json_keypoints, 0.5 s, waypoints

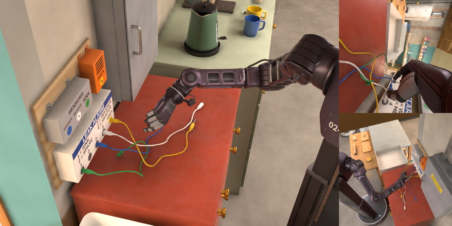R 295 -531 136, 59 -54 -60, 68 73 1, 16, tips 12 19 104, 13 59 105, 5 37 62, -9 34 56, -18 33 50. Base. Camera 840 211 991, -49 -57 -66, -76 65 0
{"arm": {"points": [224.9, -465.9, 207.8, 282.9, -544.4, 135.6, 307.6, -517.9, 135.8], "thumb": [12.3, 19.3, 104.1], "index": [12.7, 59.4, 105.4], "middle": [4.9, 36.8, 62.3], "ring": [-8.6, 33.9, 55.8], "little": [-17.7, 32.9, 50.2]}, "base": [0.0, 0.0, 0.000]}

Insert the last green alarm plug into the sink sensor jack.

{"arm": {"points": [226.8, -467.9, 188.1, 284.6, -546.2, 115.7, 309.0, -520.2, 115.8], "thumb": [12.3, 19.4, 104.1], "index": [12.5, 59.5, 105.3], "little": [-17.4, 32.9, 50.4]}, "base": [-0.3, -0.2, 0.000]}
